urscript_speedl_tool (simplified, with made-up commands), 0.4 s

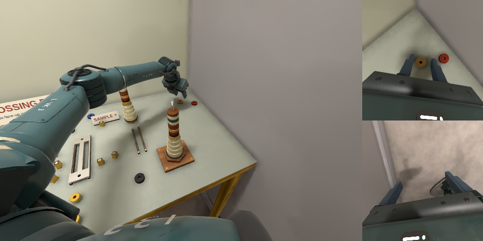R 325 956 -276, -3 98 -19, -83 -13 -54, 110. L -3 405 651, 25 86 44, 87 0 -50, 42. Base. Head 21 42. Camera 1275, 0 67 74, 100 0 0

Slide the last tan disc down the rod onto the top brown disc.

right: speedl(in_tool([0.000, 0.000, 0.000, 0.00, 0.00, 0.00]), a=5)
right: rq_move(0)
left: speedl(in_tool([-0.035, 0.002, 0.052, 0.00, 0.00, 0.00]), a=5)
left: rq_move(158)
set_base([0.000, 0.000, 0.000])
set_head([0.00, 0.00])
